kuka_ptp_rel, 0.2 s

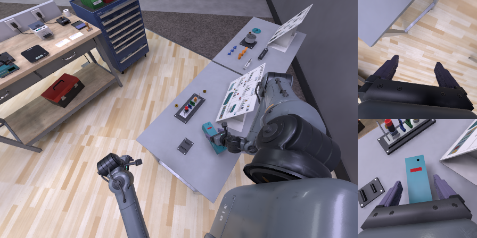R joints 17 71 -119 112 72 -50 -98, 178 -460 71, 55 -38 -74, -57 -82 0, 82. L joints 15 -9 -32 84 16 -101 51, 464 -8 147, -1 -5 -100, -56 83 -3, 94. Torso joints 633. Base. Camera 193 -55 897, 24 -40 -88, -86 -52 0

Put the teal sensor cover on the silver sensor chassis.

R: PTP_REL {A1 -0.29, A2 -0.97, A3 0.23, A4 -1.67, A5 -0.81, A6 0.05, A7 1.37}
R: GRIP(41.9)
L: PTP_REL {A1 -0.01, A2 0.07, A3 0.03, A4 0.06, A5 -0.01, A6 -0.04, A7 -0.03}
